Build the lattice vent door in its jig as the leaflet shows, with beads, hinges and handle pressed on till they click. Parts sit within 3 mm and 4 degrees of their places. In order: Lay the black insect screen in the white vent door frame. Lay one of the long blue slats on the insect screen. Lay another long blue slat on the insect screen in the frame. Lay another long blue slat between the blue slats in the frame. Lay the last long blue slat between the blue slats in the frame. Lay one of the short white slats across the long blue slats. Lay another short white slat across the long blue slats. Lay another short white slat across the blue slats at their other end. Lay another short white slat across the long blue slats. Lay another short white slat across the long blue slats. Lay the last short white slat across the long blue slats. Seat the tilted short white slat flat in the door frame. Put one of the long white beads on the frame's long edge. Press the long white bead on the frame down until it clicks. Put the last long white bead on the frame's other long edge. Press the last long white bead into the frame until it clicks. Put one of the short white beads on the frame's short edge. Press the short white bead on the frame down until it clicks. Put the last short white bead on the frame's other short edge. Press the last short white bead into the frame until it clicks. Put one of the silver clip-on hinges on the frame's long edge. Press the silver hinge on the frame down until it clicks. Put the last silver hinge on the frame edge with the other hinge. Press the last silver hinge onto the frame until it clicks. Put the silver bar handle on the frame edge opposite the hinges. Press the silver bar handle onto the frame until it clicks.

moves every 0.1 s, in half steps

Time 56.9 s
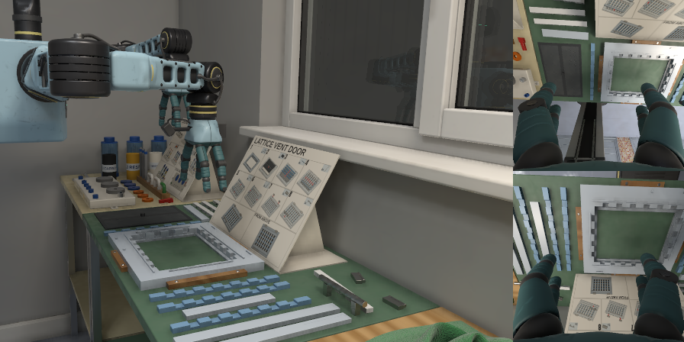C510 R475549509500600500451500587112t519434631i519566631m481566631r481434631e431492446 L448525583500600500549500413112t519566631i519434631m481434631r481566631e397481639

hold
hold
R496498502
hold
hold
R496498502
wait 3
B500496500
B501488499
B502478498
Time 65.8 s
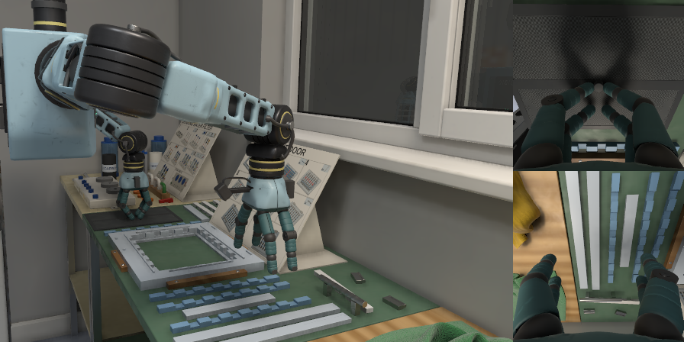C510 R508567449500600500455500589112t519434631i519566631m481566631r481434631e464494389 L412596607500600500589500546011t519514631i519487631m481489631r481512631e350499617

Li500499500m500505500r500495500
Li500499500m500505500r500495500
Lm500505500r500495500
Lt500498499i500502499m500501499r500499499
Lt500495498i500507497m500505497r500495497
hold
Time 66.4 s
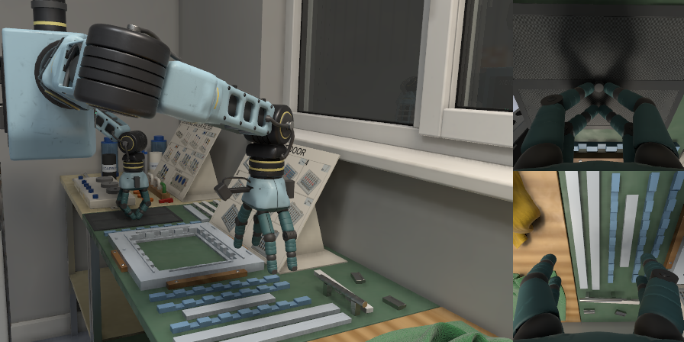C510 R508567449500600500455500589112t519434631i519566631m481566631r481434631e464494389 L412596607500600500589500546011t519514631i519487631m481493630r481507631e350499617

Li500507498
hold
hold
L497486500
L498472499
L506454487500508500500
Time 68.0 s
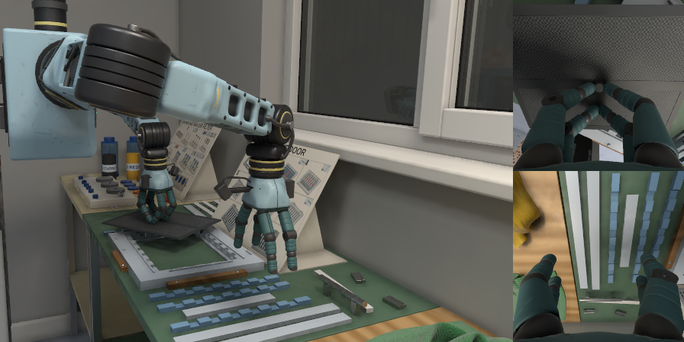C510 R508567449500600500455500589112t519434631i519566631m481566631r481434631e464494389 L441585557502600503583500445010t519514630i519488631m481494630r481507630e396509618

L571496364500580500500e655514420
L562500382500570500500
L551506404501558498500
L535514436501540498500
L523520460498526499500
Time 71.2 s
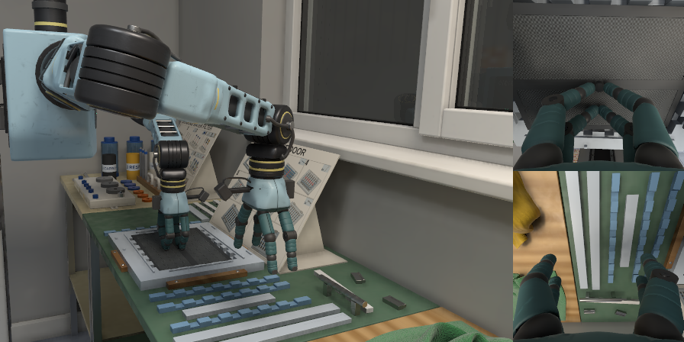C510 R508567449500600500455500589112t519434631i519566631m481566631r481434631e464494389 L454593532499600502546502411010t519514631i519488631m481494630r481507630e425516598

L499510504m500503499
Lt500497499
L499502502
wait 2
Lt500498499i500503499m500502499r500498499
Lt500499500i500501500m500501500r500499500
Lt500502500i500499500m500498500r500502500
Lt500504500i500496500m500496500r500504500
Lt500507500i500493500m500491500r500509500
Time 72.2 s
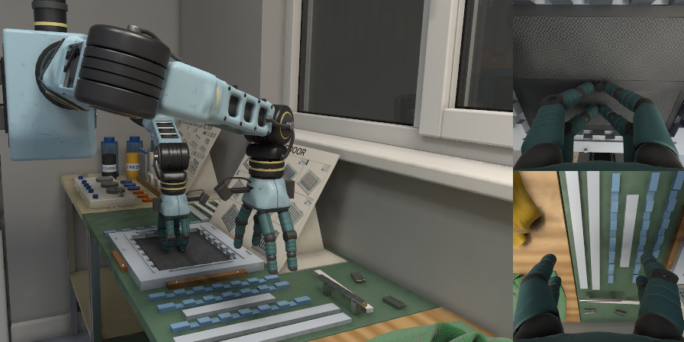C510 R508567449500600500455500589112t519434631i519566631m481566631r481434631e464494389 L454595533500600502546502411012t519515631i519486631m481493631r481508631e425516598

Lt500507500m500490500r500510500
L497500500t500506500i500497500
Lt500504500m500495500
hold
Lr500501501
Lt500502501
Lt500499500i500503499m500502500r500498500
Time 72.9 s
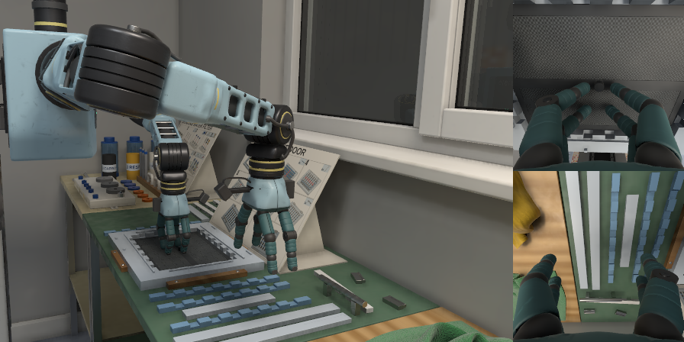C510 R508567449500600500455500589112t519434631i519566631m481566631r481434631e464494389 L454595533500600502546502411027t519523631i519481631m481482631r481518631e425516598

Lt500496499i500507498m500506498r500494498
Lt500495499
L497496500t500496499
L497482500t500499501i500495502m500495502r500505502
L497472503i500494502r500506502
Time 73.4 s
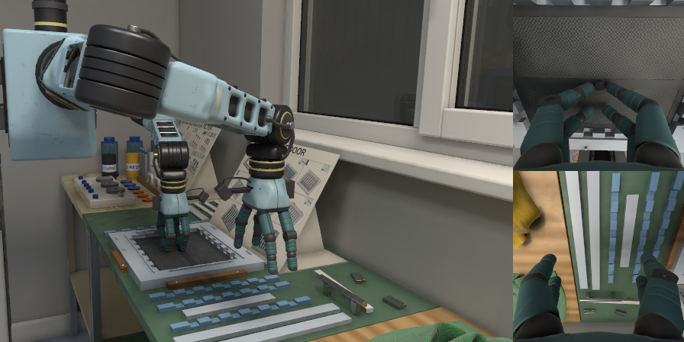C510 R508567449500600500455500589112t519434631i519566631m481566631r481434631e464494389 L454593533500600502546502411018t519519631i519485630m481485630r481515630e425516598

Li500495501
L497490503
Li500499500m500499500
hold
L497494500
L497480500
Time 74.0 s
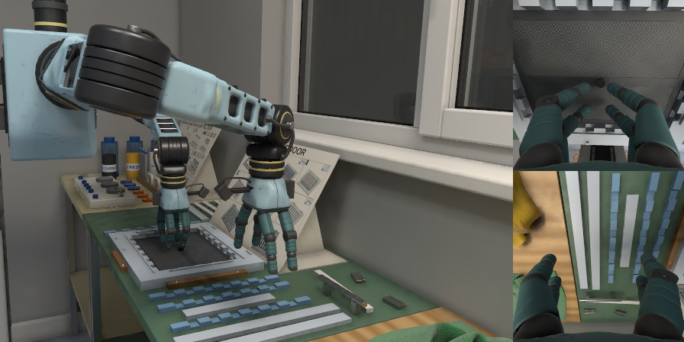C510 R508567449500600500455500589112t519434631i519566631m481566631r481434631e464494389 L454591533499600502546502411022t519519631i519481631m481481631r481519631e425514599

L496474507
L495478522
L492488550
L487494588
L481498620
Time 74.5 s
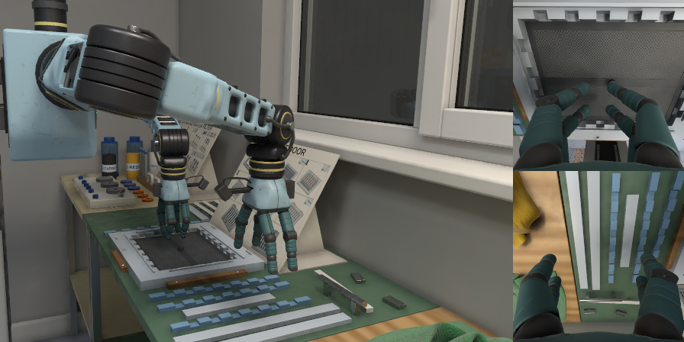C510 R508568449500600500455500589112t519434631i519566631m481566631r481434631e464494389 L453587541500600502546502411022t519519631i519481631m481481631r481519631e419511605

L478498645498500499500
L476498657
L475498661
L475498649499500502500
L478498627
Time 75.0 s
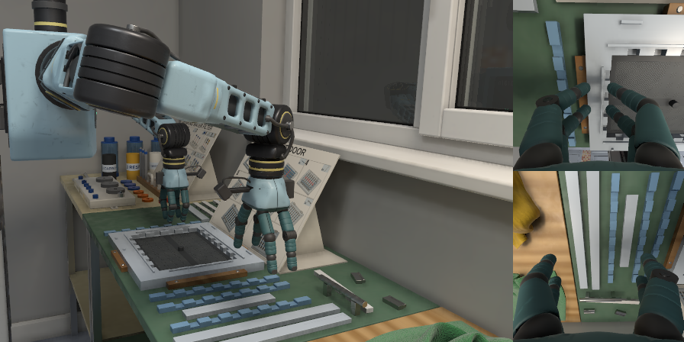C510 R508567449500600500455500589112t519434631i519566631m481566631r481434631e464494389 L448587575500600500546500411022t519519631i519481631m481481631r481519631e392504620

L485498597500500500500
L491498568
L494500539
L497504519
hold
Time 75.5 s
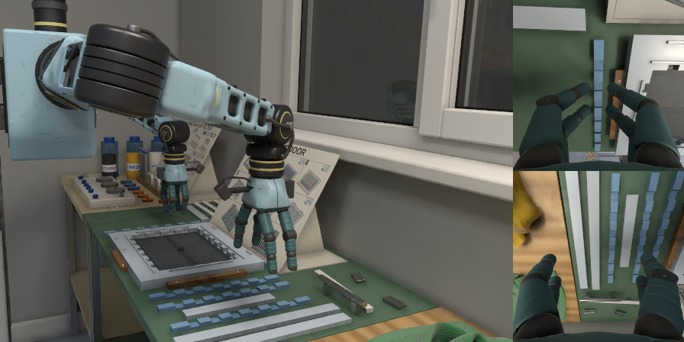C510 R508567449500600500455500589112t519434631i519566631m481566631r481434631e464494389 L446587590500600500546499411022t519519631i519481631m481481631r481519631e383503622

hold
hold
hold
L497500500
hold
hold
L498500499
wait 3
L498516499e511498499
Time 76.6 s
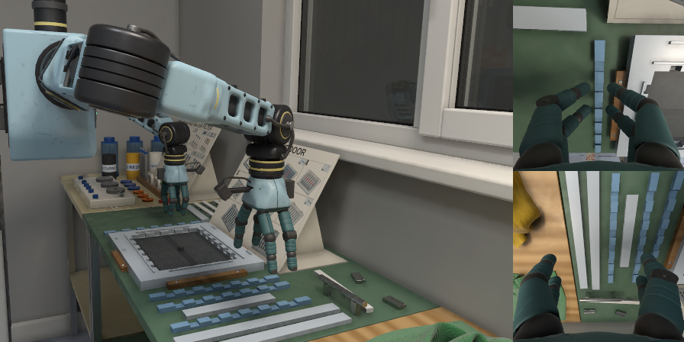C510 R508567449500600500455500589112t519434631i519566631m481566631r481434631e464494389 L446587590500600500546500411022t519519631i519481631m481481631r481519631e383503622

L500532497
L501542498
L498544499
L499536502
L497528500
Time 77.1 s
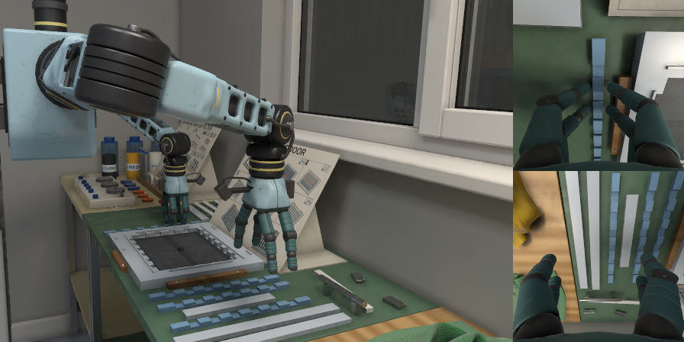C510 R508567449500600500455500589112t519434631i519566631m481566631r481434631e464494389 L446596590500600500546500411022t519519631i519481631m481481631r481519631e386505621

hold
hold
hold
Lt500495500i500505500m500505500r500495500
hold
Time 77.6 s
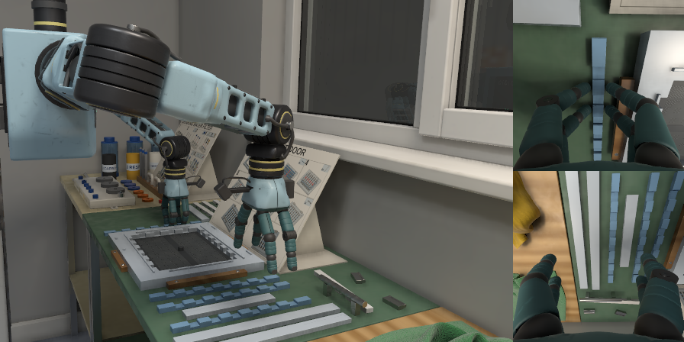C510 R508567449500600500455500589112t519434631i519566631m481566631r481434631e464494389 L446597590500600500546500411018t519517631i519482631m481482631r481517631e387506621

Lt500495500i500505500
Lt500495500i500505500m500505500r500495500
Lt500499500i500501500m500501500r500499500
L497504500t500496498i500507497m500507497r500494497
Lt500492496i500514494m500513494r500488494
Lt500489495i500517492m500517492r500484492
Lm500516494r500485494
Li500516494m500515494
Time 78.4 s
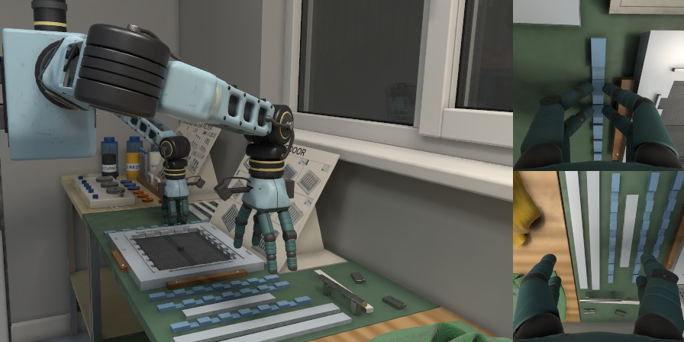C510 R508567449500600500455500589112t519434631i519566631m481566631r481434631e464494389 L446598590500600500546500411011t519513630i519486631m481486630r481513630e387506621

hold
Lr500485494
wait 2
L497488500
L498474499
L502454494500494500500
L506446487499482502500
L513454472499464504500
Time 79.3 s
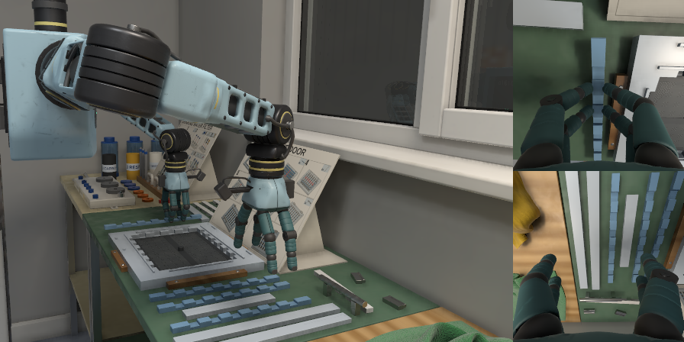C510 R508567449500600500455500589112t519434631i519566631m481566631r481434631e464494389 L447591589500600500550500413011t519513630i519486631m481486630r481513630e385504621

L522468458498446506500
L529484443498430509500
L534494437497420510500e567510483
L535498433498416512500
L535498433499416510500
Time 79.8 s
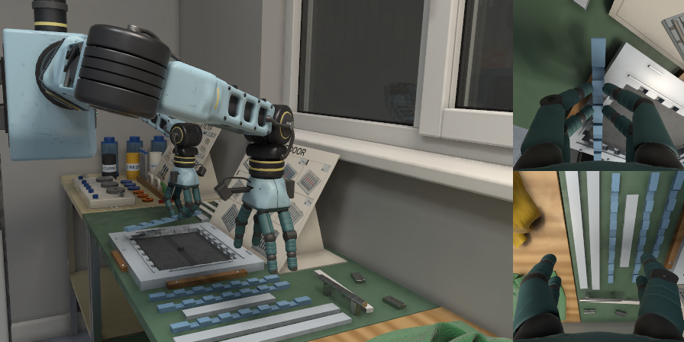C510 R508567449500600500455500589112t519434631i519566631m481566631r481434631e464494389 L454587577494600497587504451011t519513630i519486631m481486631r481513630e397505618

L532498433501416511500
L534498434501414511500
L534498434503416513500
L534500437505420512500
L528504445505430512500
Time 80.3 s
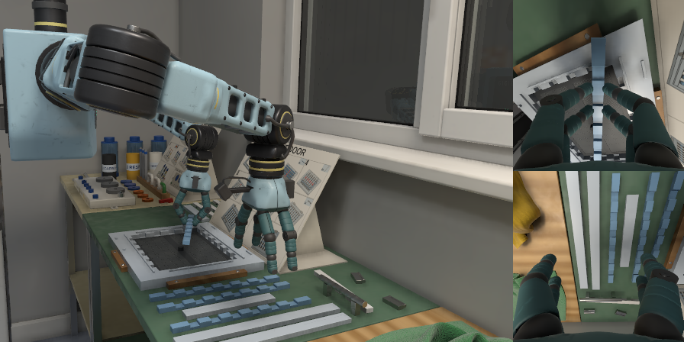C510 R508567449500600500455500589112t519434631i519566631m481566631r481434631e464494389 L462587562487599493598514514011t519513630i519486631m481486631r481513630e412510611

L524508455504442508500
L513514469503460505500
L508520481503474503500
L502516491
L500512497500494500500
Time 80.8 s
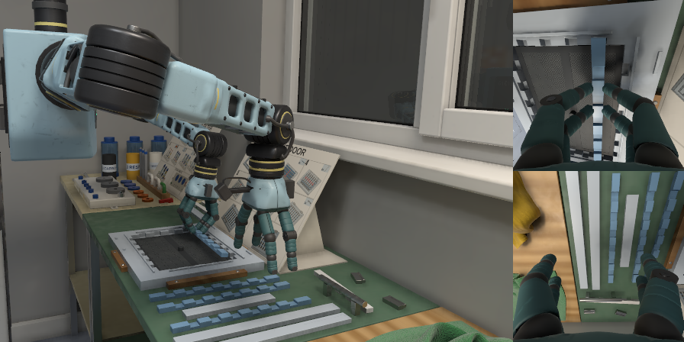C510 R508567449500600500455500589112t519434631i519566631m481566631r481434631e464494389 L466590554485598492588517544011t519513630i519486631m481486631r481513630e418513606

hold
L499502502498500499500
L497500500
hold
hold
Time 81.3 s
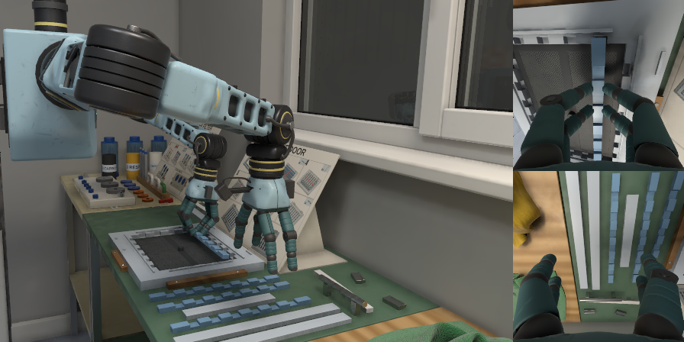C510 R508567449500600500455500589112t519434631i519566631m481566631r481434631e464494389 L466591554485598491588517544011t519513630i519486631m481486631r481513630e417514606

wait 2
L499502502
L497506503499498502500
L496508505
L496506505
L496504505
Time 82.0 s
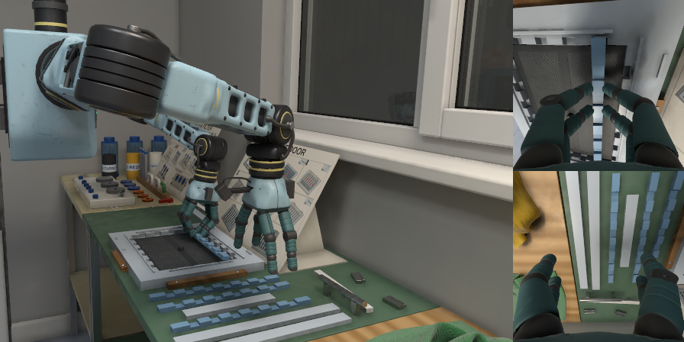C510 R508567449500600500455500589112t519434631i519566631m481566631r481434631e464494389 L466592555484598490587518545011t519513630i519486631m481486631r481513630e417514606

L497504503503500500500
hold
L500502500
L500502500503500497500
L497506500505500491500t500491497i500517493
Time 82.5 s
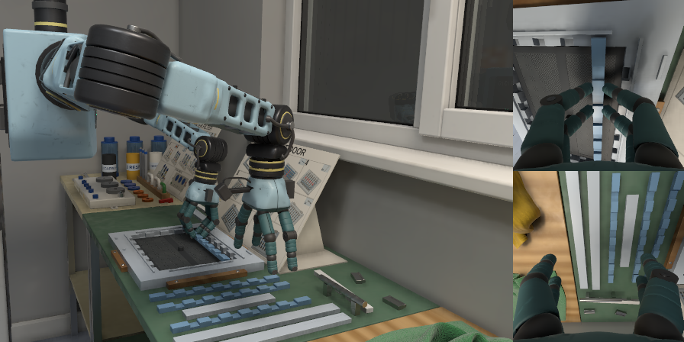C510 R508567449500600500455500589112t519434631i519566631m481566631r481434631e464494389 L466593555485598492587517545011t519513630i519486631m481486631r481513630e418514605

L496508499508500484500e495492506
L493508499512500476500
L494506498509500476500
L494504498506500484500
hold
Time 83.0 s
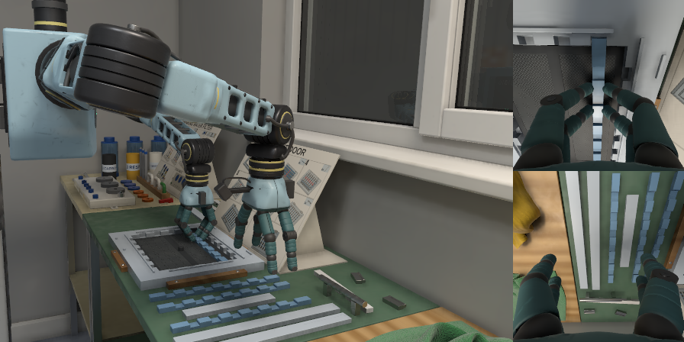C510 R508567449500600500455500589112t519434631i519566631m481566631r481434631e464494389 L465595555499600499589501546011t519513631i519486631m481486631r481513630e416513607

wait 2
Lt500492497i500513494m500512495r500488495
Lt500497499i500505498m500505498r500495498
Lt500501500i500499500m500499500r500501500
Lt500503500i500497500m500497500r500503500
Lt500504500i500496500m500496500r500504500
Li500497500
Lm500499500
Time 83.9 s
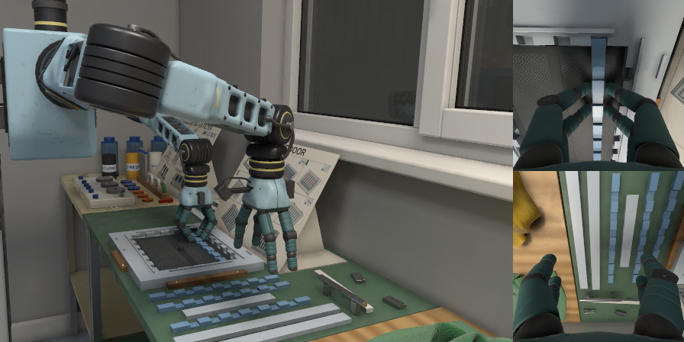C510 R508567449500600500455500589112t519434631i519566631m481566631r481434631e464494389 L465595555500600499589501546019t519517631i519482631m481481631r481517631e416513607

Lt500502500
Lm500501500
Li500499500
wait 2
R486506507t500511500i500490500m500490500r500510500 L497486500
R473514517t500512500i500488500m500488500r500512500 L496472502
R449532533t500511500i500489500m500489500r500511500 L491458511r500501500
R429546548t500510499i500490499m500490499r500510499 L481452526m500499500
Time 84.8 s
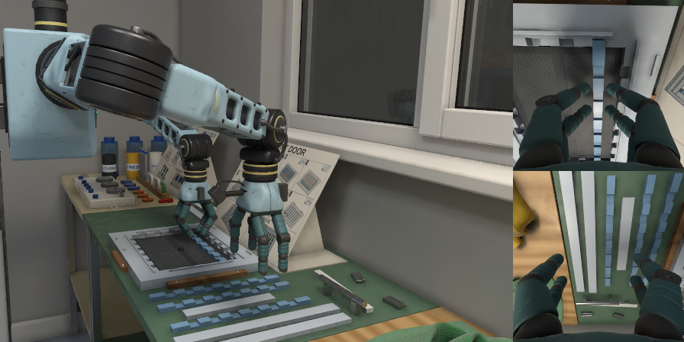C510 R504570451500600500455500589093t519446631i519555632m481555632r481445632e465495389 L465591555500600499589501546021t519518631i519481631m481482631r481518631e415511608

R409560560t500511500i500489500m500489500r500511500 L465454552
R401564566t500511500i500489500m500489500r500511500 L449462577r500501500
R408558561t500512500i500489500m500489500r500512500 L434464598
R421548551t500512500i500489500m500489500r500511500 L425464609t500501500
R444534536t500512500i500489500m500489500r500511500 L421462617502500501500
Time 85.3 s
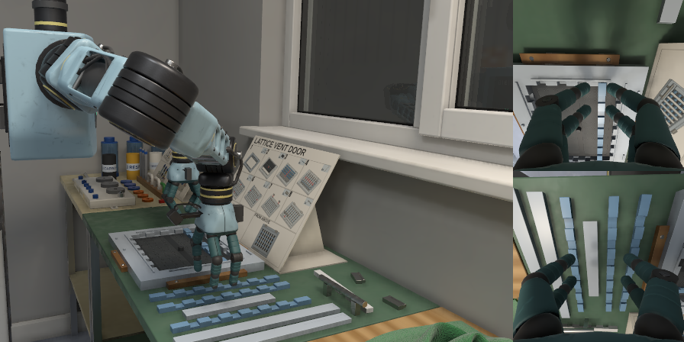C510 R484584464500600500455500589062t519463631i519540631m481540631r481460631e471503394 L453581573501600499589500546021t519518631i519481631m481481631r481519631e396505619

R464522522t500512500i500489500m500489500r500511500 L420462618
R481512510500498500500t500512500i500488500m500488500r500512500 L420462618
R492508504t500511500i500488500m500488500r500512500 L420462615
Rt500506500i500488500m500488500r500512500 L421464617
Rt500504500i500494500m500494500r500506500 L424464614
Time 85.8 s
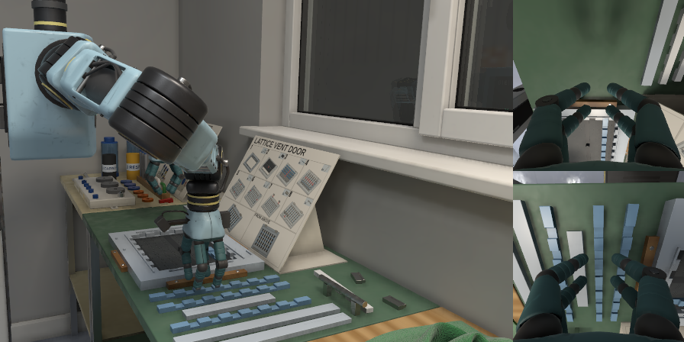C510 R479587467500600500454500589028t519479631i519524632m481524632r481476632e473507396 L436573599501600499589500546022t519519631i519481631m481481631r481519631e365498621

Ri500498499m500498499r500502499 L431468599
Rt500505499i500494498m500494498r500506498 L445474579
Rt500501500i500498500m500498500r500502500 L461482556
Rt500499500 L475488536
L487494518
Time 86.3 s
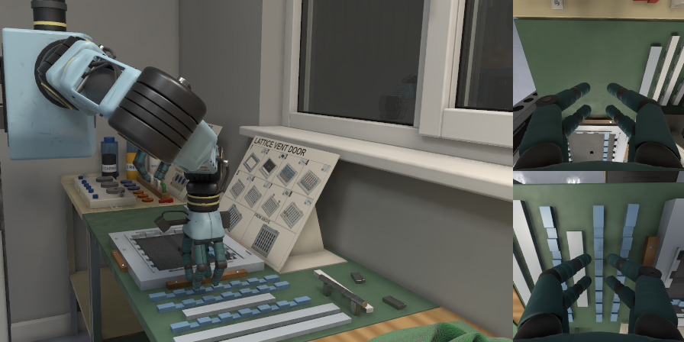C510 R479587467500600500454500589021t519482631i519519631m481519631r481481631e473507396 L424567616500600499589500546022t519519631i519481631m481481631r481519631e349496617

hold
R498500499
hold
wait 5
R513504506
R528510513
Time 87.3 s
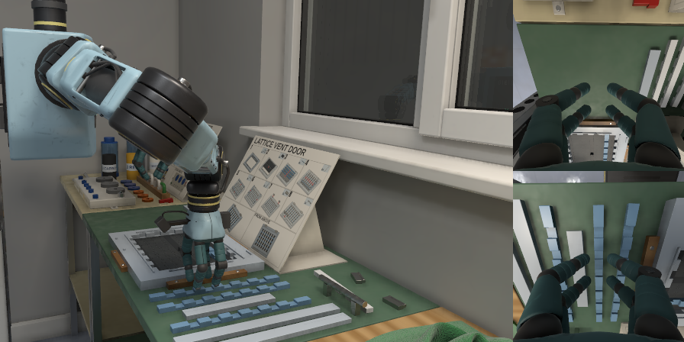C510 R480588468500600500454500589023t519481631i519520631m481520631r481481631e473507396 L423567617500600500589500546022t519519631i519481631m481481631r481519631e349496617

R536520519
R534528518501500498500 L500500497
R521536512
R509540505
R501536498
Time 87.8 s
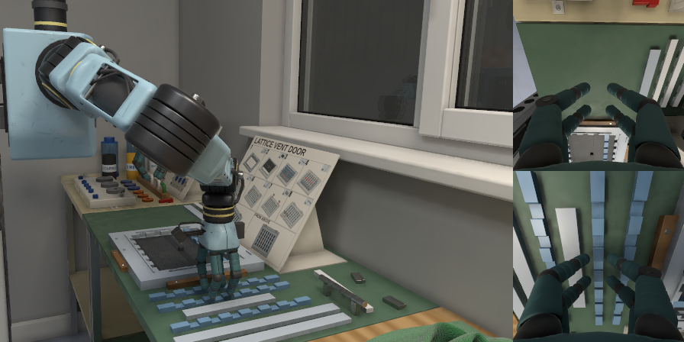C510 R486593471500600500454500589023t519481631i519520631m481520631r481481631e476512401 L424567616500600500589500546022t519519631i519481631m481481631r481519631e349496617

R498526499 L498498499
R498514499
R498506499
hold
hold
Rt500505500i500495500m500495500r500506500
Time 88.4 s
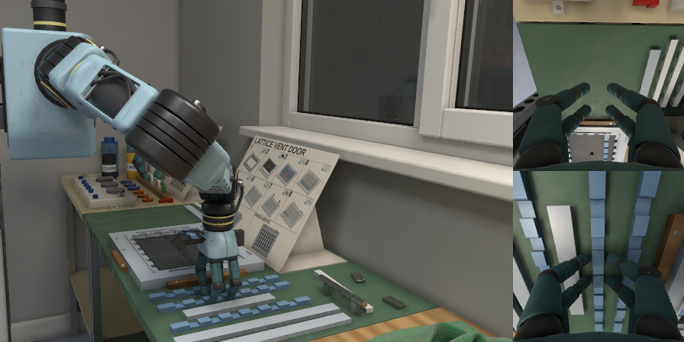C510 R486597471500600500454500589022t519481631i519519631m481519631r481481631e476513401 L424567616500600500589500546022t519519631i519481631m481481631r481519631e349496617

hold
Rt500505500i500495500m500495500
Rt500505500i500495500m500495500r500506500
Rt500505500i500495500m500494500r500506500
Rt500503499i500496498m500495498r500505498
Rt500506497i500489495m500489495r500510495
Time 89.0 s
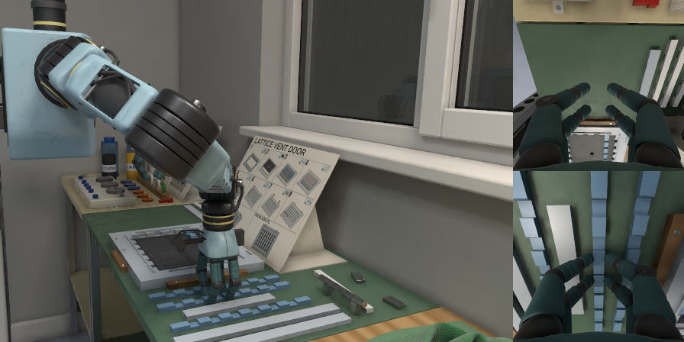C510 R486597471501600500454500589013t519486632i519515631m481515632r481486632e476513401 L424567616500600500589500546022t519519631i519481631m481481631r481519631e349496617

Rt500510495i500483492m500483492r500516492
Rr500516493
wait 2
R498490499
R497476500
R491456505499492502500
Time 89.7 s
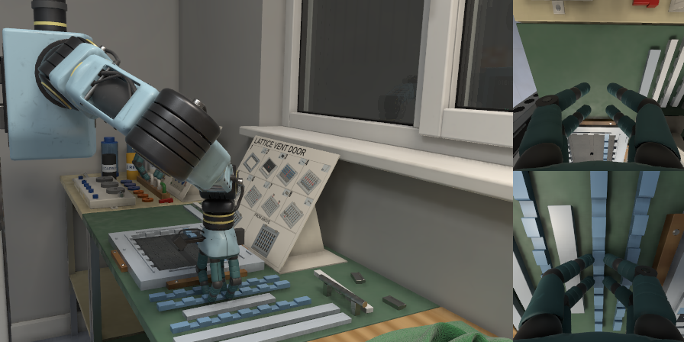C510 R486596471500600500454500589011t519487631i519514631m481514631r481487631e476513401 L424567616500600500589500546022t519519631i519481631m481481631r481519631e349496617

R479446516499482502500
R461450535499464504500
R444464555498446506500e532520542
R433480574498430509500
R428492586498420509500
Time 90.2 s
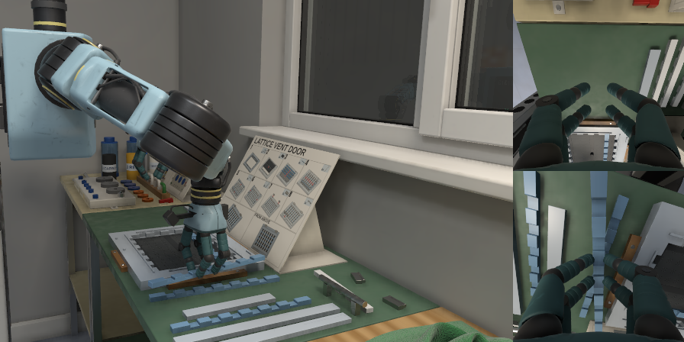C510 R477587480497600498429499570011t519487631i519514631m481514631r481487631e481515407 L424567616500600500589500546022t519519631i519481631m481481631r481519631e349496617

R426496595499416510500
R427498598501414511500
R430498600503414513500
R433498600504414514500
R435498600506416515500
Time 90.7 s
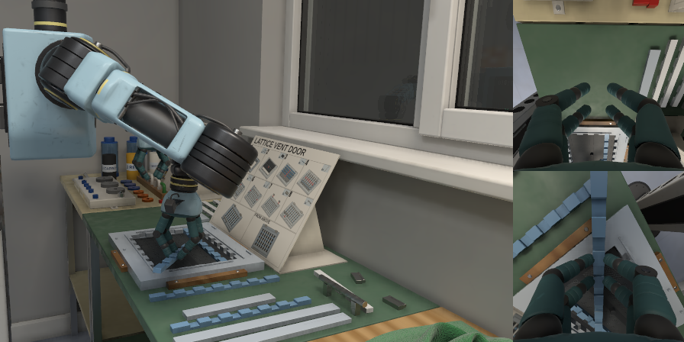C510 R461586503491599494401491510011t519487631i519514631m481514631r481487631e489526433 L424567616500600500589500546022t519519631i519481631m481481631r481519631e349496617

R438498597507420514500
R445504585507430511500
R457508568507444511500
R472516547505460507500
R481522529505474504500
